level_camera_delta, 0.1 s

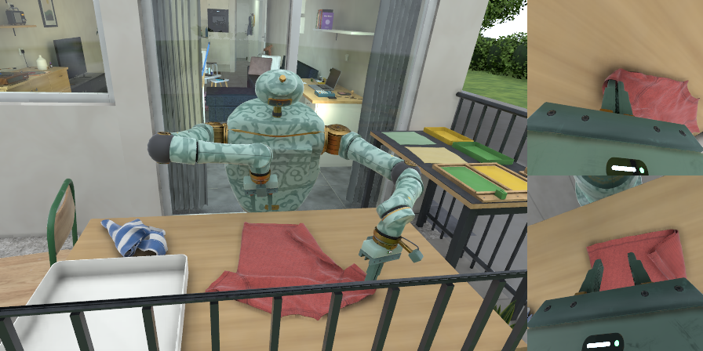R 17 588 975, 8 99 14, 99 -8 6, 45. L 324 635 686, -14 99 -8, -87 -16 -46, 3. Base. Camera 1461, 2 43 90, 100 -4 0

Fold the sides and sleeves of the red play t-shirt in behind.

R516506495497491501500 L500500500500500500502
